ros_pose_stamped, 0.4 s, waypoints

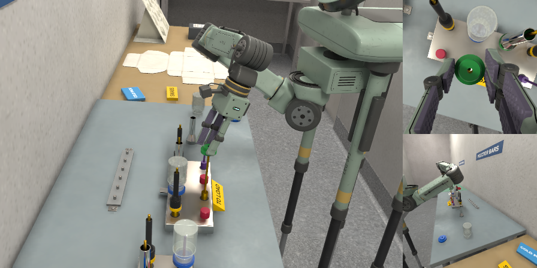R 600 218 194, 35 2 -94, 6 -100 0, 38. Base. Camera 883 1099 715, -25 -85 -47, -97 24 7
pose: {position: {x: 0.5999, y: 0.2180, z: 0.1940}, orientation: {x: -0.983, y: -0.028, z: -0.179, w: 0.003}}
gripper: {position: 0.0384}
base: {forward: 0.0000, left: 0.0000, turn_left: 0.000}

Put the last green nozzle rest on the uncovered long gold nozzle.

pose: {position: {x: 0.6008, y: 0.2187, z: 0.1411}, orientation: {x: -0.983, y: -0.028, z: -0.179, w: 0.004}}
gripper: {position: 0.0295}
